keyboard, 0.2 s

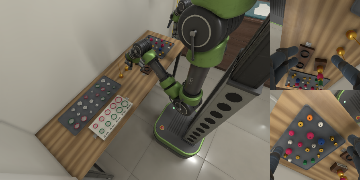R 244 649 1008, -17 98 -3, 20 0 -98, 121, tips 0 -70 146, 12 68 147, -12 68 147. L -46 646 629, 8 96 26, -95 0 32, 61, tips 0 40 146, 12 -39 147, -12 -39 147. Base. Camera 1629, -7 82 56, 100 8 0

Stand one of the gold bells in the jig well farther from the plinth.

R> x19 thumb 0 4 -1 index 0 -5 -1 middle 0 -5 -1 L> a32 f23 w1 q1 x9 thumb 0 6 -1 index 0 -6 -1 middle 0 -6 -1
